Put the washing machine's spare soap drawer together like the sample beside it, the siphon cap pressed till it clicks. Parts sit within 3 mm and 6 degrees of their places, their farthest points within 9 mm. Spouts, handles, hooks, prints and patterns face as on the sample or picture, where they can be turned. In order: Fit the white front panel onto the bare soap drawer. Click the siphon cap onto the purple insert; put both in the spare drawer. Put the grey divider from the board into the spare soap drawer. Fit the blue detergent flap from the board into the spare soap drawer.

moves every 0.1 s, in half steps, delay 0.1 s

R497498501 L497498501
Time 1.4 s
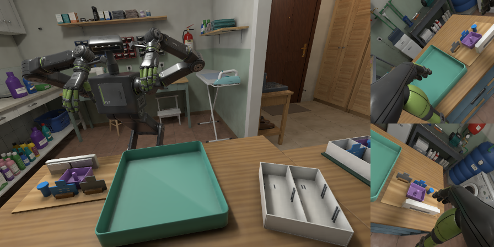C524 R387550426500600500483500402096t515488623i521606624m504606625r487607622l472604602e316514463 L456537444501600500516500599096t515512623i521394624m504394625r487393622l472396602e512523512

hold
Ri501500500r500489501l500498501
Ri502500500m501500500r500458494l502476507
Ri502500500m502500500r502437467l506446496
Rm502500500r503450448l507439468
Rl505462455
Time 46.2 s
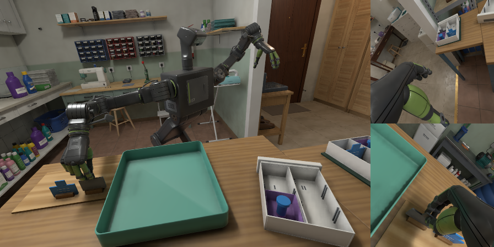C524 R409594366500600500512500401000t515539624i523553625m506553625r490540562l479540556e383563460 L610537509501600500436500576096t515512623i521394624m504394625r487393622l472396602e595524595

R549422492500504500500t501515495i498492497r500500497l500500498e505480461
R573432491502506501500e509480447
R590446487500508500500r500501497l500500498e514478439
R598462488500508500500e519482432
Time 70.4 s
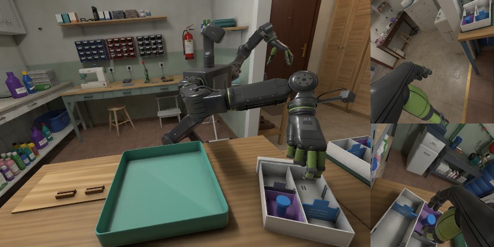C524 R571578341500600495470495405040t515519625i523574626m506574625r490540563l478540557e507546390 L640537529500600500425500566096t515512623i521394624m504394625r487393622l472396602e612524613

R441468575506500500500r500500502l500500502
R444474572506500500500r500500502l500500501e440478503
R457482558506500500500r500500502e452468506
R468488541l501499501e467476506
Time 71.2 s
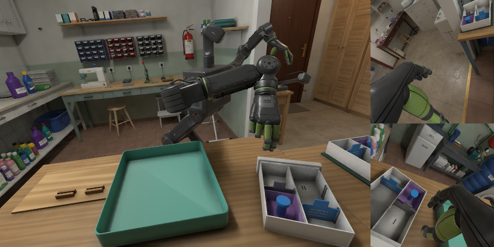C524 R555571361500600500470500405040t515519625i523574626m506574625r490540566l479539560e488540391 L640537530501600500425500566096t515512623i521394624m504394625r487393622l472396602e612524613

R500498500
hold
hold
hold
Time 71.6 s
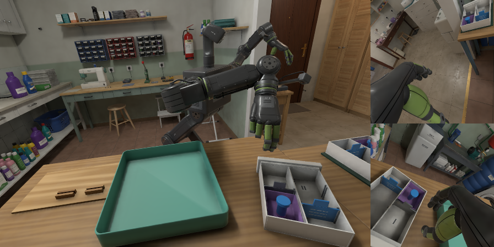C524 R556571361500600500470500405040t515519625i523574626m506574625r490540566l479539560e489540391 L640537530501600500425500566096t515512623i521394624m504394625r487393622l472396602e612524613

hold
hold
hold
hold
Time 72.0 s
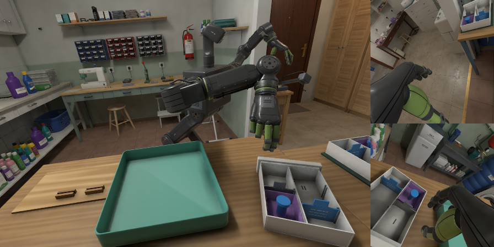C524 R556571361500600500470500405040t515519625i523574626m506574625r490540566l479539560e489540391 L640537529501600500425500566096t515512623i521394624m504394625r487393622l472396602e612524613

done
